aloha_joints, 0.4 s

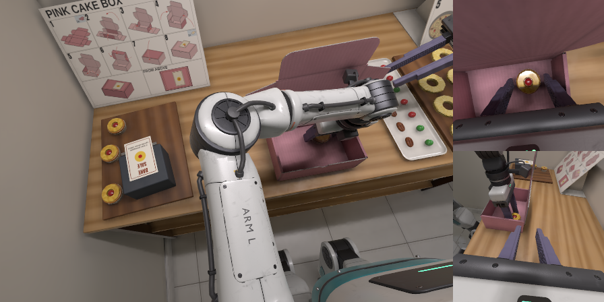R joints 90 56 -94 73 -34 73 -82, 536 -202 162, 1 82 -57, 100 -1 0, 35. L joints 97 5 -108 90 83 -71 88, 474 -36 20, 24 0 -97, 0 -100 0, 72. Torso joints 322. Base. Camera 209 248 627, 41 0 -91, -17 -98 -8
[1.692, 0.082, -1.884, 1.574, 1.442, -1.247, 1.529, 0.56, 1.578, 0.971, -1.637, 1.279, -0.600, 1.276, -1.435, 0.28, 0.322, 0.000, 0.000, 0.000]

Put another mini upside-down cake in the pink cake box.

[1.786, 0.106, -1.803, 1.608, 1.534, -1.334, 1.505, 0.56, 1.578, 0.971, -1.637, 1.279, -0.599, 1.276, -1.436, 0.28, 0.322, 0.000, 0.000, 0.000]
